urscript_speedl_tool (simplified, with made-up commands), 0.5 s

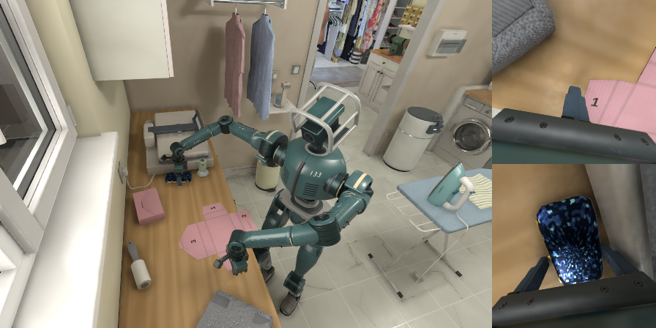R -310 1004 1120, -1 100 6, -10 -6 99, 97. L 25 985 545, -1 100 0, -39 0 92, 0. Base. Camera 1920, 4 62 79, 100 -7 0

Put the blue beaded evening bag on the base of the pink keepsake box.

right: speedl(in_tool([0.000, -0.006, 0.010, 0.09, -0.01, 0.00]), a=5)
right: rq_move(121)
left: speedl(in_tool([-0.001, -0.001, 0.001, 0.00, 0.00, 0.00]), a=5)
left: rq_move(254)
set_base([0.000, 0.000, 0.000])
